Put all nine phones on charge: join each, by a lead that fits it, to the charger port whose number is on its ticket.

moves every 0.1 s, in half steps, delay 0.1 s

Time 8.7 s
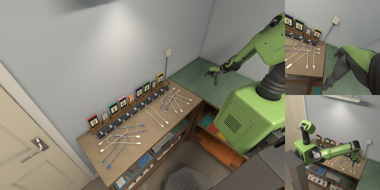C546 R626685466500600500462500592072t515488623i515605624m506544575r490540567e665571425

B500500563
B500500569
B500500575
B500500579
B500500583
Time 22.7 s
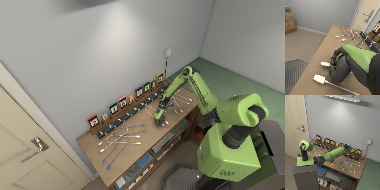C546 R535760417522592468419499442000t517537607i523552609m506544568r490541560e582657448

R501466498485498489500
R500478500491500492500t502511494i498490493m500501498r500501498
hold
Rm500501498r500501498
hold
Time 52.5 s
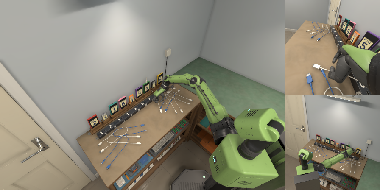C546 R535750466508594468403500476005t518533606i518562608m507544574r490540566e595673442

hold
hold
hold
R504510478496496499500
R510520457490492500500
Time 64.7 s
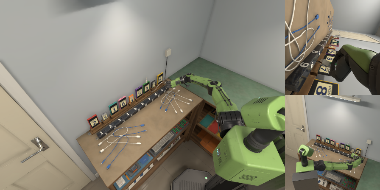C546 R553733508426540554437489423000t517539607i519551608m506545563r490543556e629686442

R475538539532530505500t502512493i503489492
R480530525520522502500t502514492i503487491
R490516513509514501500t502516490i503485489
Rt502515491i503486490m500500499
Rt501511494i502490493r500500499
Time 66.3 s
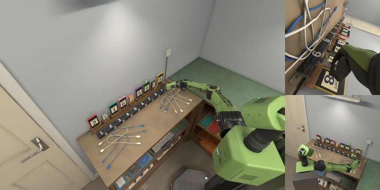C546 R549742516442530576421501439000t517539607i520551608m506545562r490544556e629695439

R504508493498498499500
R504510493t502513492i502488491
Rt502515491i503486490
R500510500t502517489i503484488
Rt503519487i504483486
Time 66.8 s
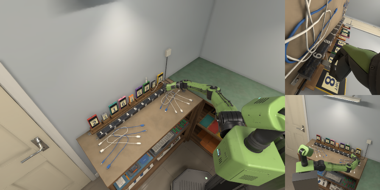C546 R549742515441530575421501438000t517539607i519551608m506545562r490544556e629696439

R500508500t504521486i505481485
Rt504521485i505480484
hold
hold
R500512500
R499516502500502500500
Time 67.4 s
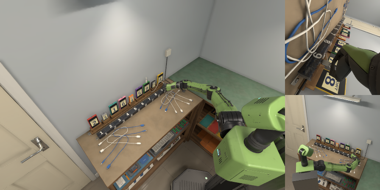C546 R549742515442530575421501438000t517539607i519551608m506545562r490544556e629696439

R499520502501504503500
R501522503501506503500
R502526501
R502526501500504500500
R502526501500504500500
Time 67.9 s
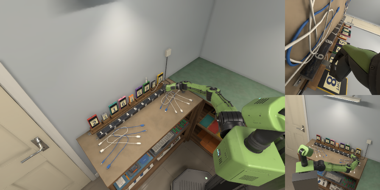C546 R549744515443529577420500441000t517539607i519551608m506545562r490544556e628698438

R502532501500504500500
R502536501499504502500
R496508507498500499500
hold
hold
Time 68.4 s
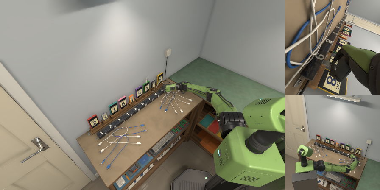C546 R549744515445528579418501442000t517539607i519551608m506545562r490544556e628699438

R502508501
hold
hold
hold
R502514501502502501500
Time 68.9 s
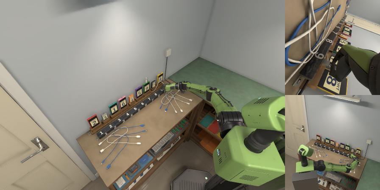C546 R548744516444528578419501442000t517539607i519551608m506545562r490544556e628698438

R500518500
hold
hold
R501514503
R501510503t504521485i505481484m500500501
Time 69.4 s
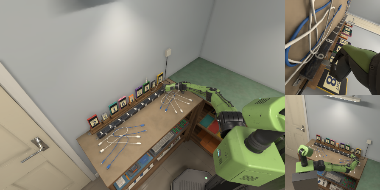C546 R548744516445527579418502442000t517539607i519551608m506545562r490544556e628699438

R501508503t503515490i503487489m500500502r500499502
Rt501502498i500501497m500499504r500497506
Rt501492501i499512500m500499510r500498506
Rt501489502i498513500m500499506r500498507
Rt501489503i498511501r500499505
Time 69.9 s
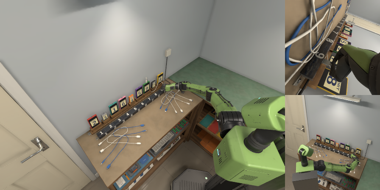C546 R548745516445528579418502442000t517536606i519558607m506544569r490541562e628699438

Rt500495500i499504500m500500502
R501498498500500500500t500500499
R502498497i500499500m500500504
R506498494498494499500m500500502
R513498487497488498500
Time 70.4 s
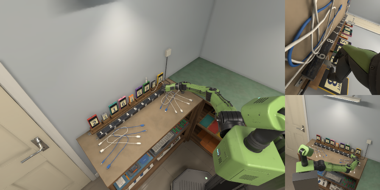C546 R548745516445528579418501442010t517529607i517565608m506543573r490540566e628699438

R527496479493480496500
R541490471490472497500
R554480464487464502500
R561470460487460506500
R561458460489462510500
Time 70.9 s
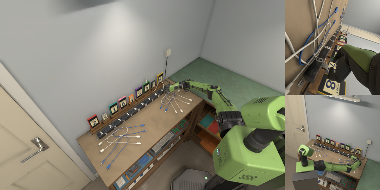C546 R557743509428534561434497425009t518530607i518564608m506543574r490540566e631693439

R556454464491466511500
R535466477493478508500
R513486489
R500498496
hold
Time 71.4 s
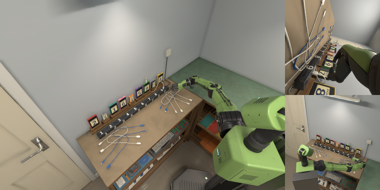C546 R566735503416532544451489414009t518530607i518564608m506543574r490540566e630692440

hold
hold
B500500495
B500500483
R502500501 B500500464
R506500501 B500500447
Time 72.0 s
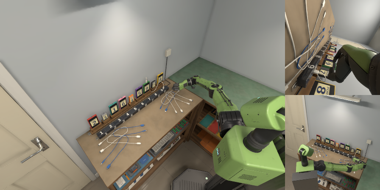C546 R571735504417532546448489415009t518530607i518564608m506543574r490540566e632692440

B500500436
B500500433
B500500437
B500500448
B500500463
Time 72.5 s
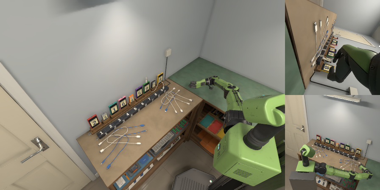C546 R614735511429532563431489428009t518530607i518564608m506543574r490540566e658692435

B500500482
R496498501 B508500498
R494498501 B523500508
R491500502500500500500 B538500512
R489504503 B544501514
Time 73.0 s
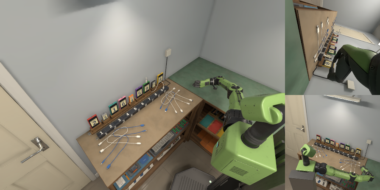C546 R615735515431532566429488431009t518530607i518564608m506543574r490540566e658692437

B539501513
B526500508
hold
hold
hold
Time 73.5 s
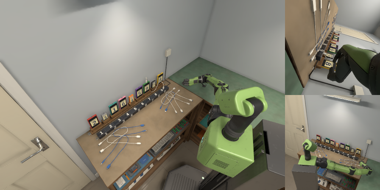C546 R598735520430532564430488429009t518530607i518564608m506543574r490540566e645692443

hold
hold
hold
hold
R493500488487496496500t500502500i500497500
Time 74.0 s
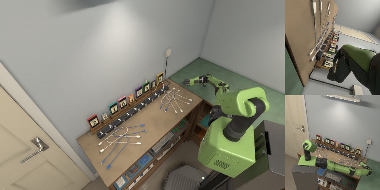C546 R599735520430532564430488429009t518530607i518564608m506543574r490540566e645692443

R480504474471492492500t500503499i500497499
R470506458456488486500t500502500i500498500
R465506447447486481500t500503498i501496498r500500499
R461506439442488477500t499500500i500500501r500501500
R460508437441490473500t500502499i500497499r500500499
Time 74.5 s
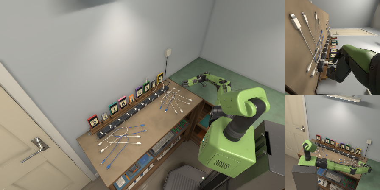C546 R593738510431557543434473430004t518533606i518561607m506543574r490540566e646686444

R458508436442494469500t500499501i500502501r500500501
R458508434443496467500i500501500
R458508434446500464500
R457508432446502462500
R455510431449504459500
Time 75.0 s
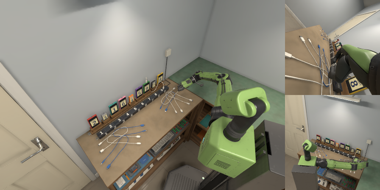C546 R582742490454589500424461447005t517532606i518562608m506543574r490540566e642672448

R456512429454508456500
R456512429457510453500
R454514427460512451500
R453526424467516449500
R457538423474520451500
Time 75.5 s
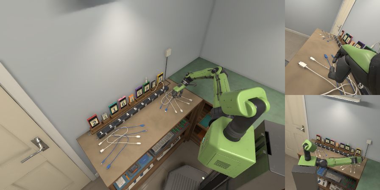C546 R572746470492595468407481467005t517532606i518562608m506543574r490540566e629660452

R469542439488518463500
R484538460496512478500
R495524480501506490500
R500510494
hold
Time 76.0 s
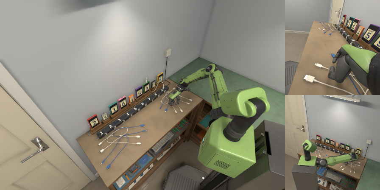C546 R568754461507593463403498477005t517532606i518562608m506543574r490540566e622658453

hold
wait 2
R505514483
R508528465499498498500
R508532463501498496500
R505526474504498499500
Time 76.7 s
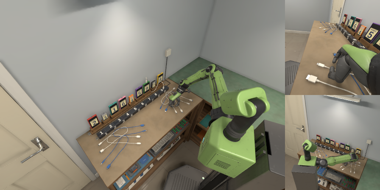C546 R569757457507593463403499477005t517532606i518562608m506543574r490540566e623659453

R504520485506500502500
R503516490506500502500
R501512496
R501508498504500501500
hold
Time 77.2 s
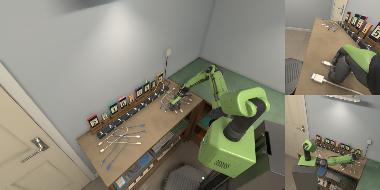C546 R570762453508594467403499476005t517532606i518562608m506543574r490540566e624660453

Rt500505500i500495500
hold
hold
Ri501495500
Ri501495500
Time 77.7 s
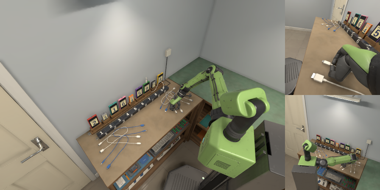C546 R570762454507594467403499476000t518537606i518557608m506543574r490540566e624660453

Rt500501500i501495500
Rt500502500
Rt500499500i500499500
Rt500504498i500496497m500500499r500500499
Rm500500498r500500498
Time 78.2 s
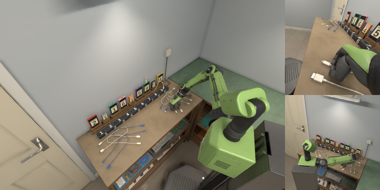C546 R570762454507594467403499476000t518537606i519553608m506543574r490540566e624660453

Ri501496498r500500497
Rt500505498i501495498m500500497
R500496500i501495497m500500497r500500497
R500490500496500499500t501506497i501494496m500500497r500500497
R500482500490500497500t501507497i501493496m500500497
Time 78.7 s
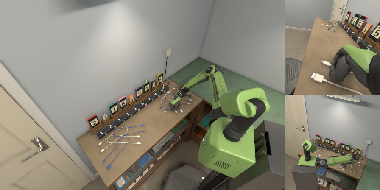C546 R570762454507594467403499476000t517538606i519552608m506544570r490540563e624660453

R500472500485498496500t501508496i502492495m500500497r500501498
R498464501482498497500
R498464501482498497500t501509495i502491494m500501498r500501498
R500472500486498498500
Rt502511494i500490493m500501498r500501498
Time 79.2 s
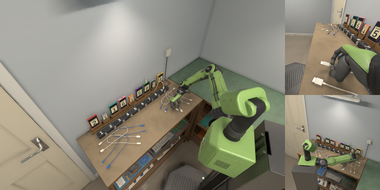C546 R570754453510589455403499475000t517538607i519552608m507544566r490541559e622658453

R500496500
Rm500500498r500501498
hold
hold
hold
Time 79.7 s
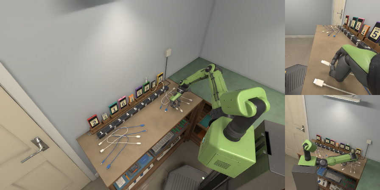C546 R570753453511588454403498475000t517538607i520552608m507545563r490543557e622658453

R501494498
R501482498e500482500
R500466500e500468500
R500458500e500460500
R501464498e500464500
R501480498e500480500
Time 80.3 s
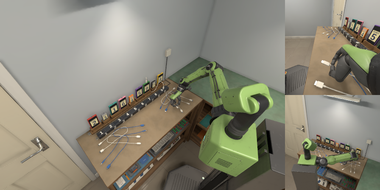C546 R570746453511588454403498474000t517538607i520552608m507545563r490543556e622650453

hold
hold
hold
hold
hold
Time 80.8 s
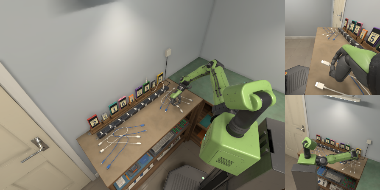C546 R570745453511588454403498474000t517538607i520552608m507545563r490543556e622650453

hold
hold
R498478506495494505500
R497450510490488512500
R499418518486480519500
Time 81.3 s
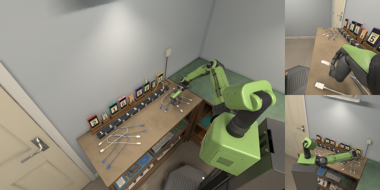C546 R570744454510587453404497473000t517538607i520552608m507545563r490543556e622650453

R504396522485474523500t502513492i502488492r500501499
R507380525486470527500t502515491i502486490
R508374523490470528500t503517489i503484488
R509374526496468530500t503519488i504483487m500501499
R509374526501468532500t504521486i505481485
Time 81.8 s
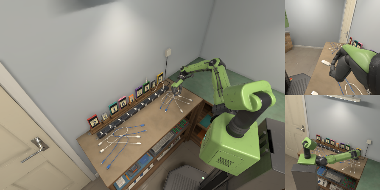C546 R570718459504583445415474454000t517538607i519552608m507545563r490544556e623646453

R509374527507470533500t504522485i505480484
R507374527515470535500
R503374528522472541500
R501376527527476545500
R501384525530480550500
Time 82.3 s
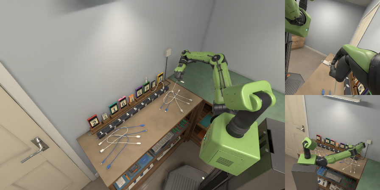C546 R571686468491588453441457431000t517538607i519552609m507546562r490544556e623636451

R502394523531484552500
R500404521533488553500
R499410518533490553500
R497412518535492553500
R495414517535494552500
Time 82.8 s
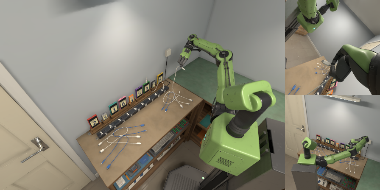C546 R570659475455586476471460413000t517538607i519552609m507546562r490544556e628629447

R491414516538496550500
R491412516540498551500
R490408514542500549500t504521486i505481485
R492412512541500545500t504521485i505480484
R493428509533500536500t504521486i505481485
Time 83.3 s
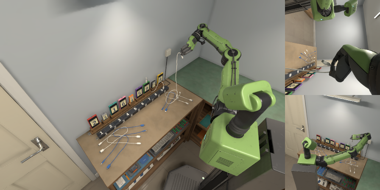C546 R567635480421561500487484402000t517538607i519552609m507546562r490544556e635624443

R496448505524500525500t504521485i505480484
R497472503513500514500t503518488i504483487
Rt502513492i503487491m500500499r500500499
Rt502511493i502489492
hold
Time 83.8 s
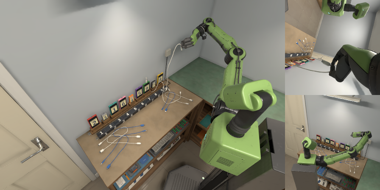C546 R565623482411544510489501401000t517538607i519552609m507546562r490544555e638621441

Rm500500501r500500501
hold
hold
hold
hold
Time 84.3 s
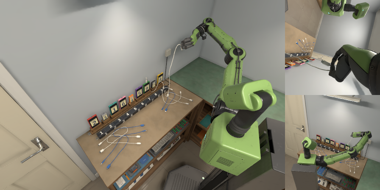C546 R565623482411544510489500401000t517538607i520552609m507546563r490544556e638621441

hold
hold
hold
hold
hold
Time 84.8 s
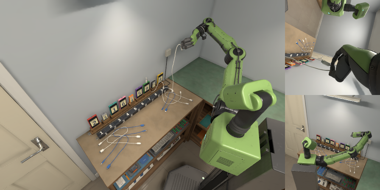C546 R565623482411544510489500401000t517538607i520552609m507546563r490544556e638621441

hold
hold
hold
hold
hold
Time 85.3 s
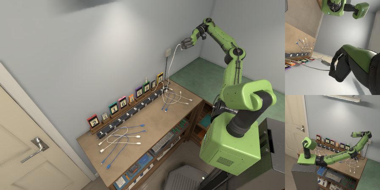C546 R565623482411544510489500401000t517538607i520552609m507546563r490544556e638621441

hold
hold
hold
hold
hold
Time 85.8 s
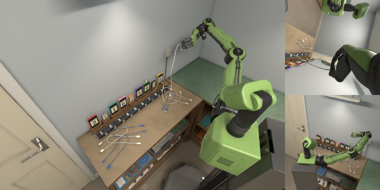C546 R565623482411544510489500401000t517538607i520552609m507546563r490544556e638621441

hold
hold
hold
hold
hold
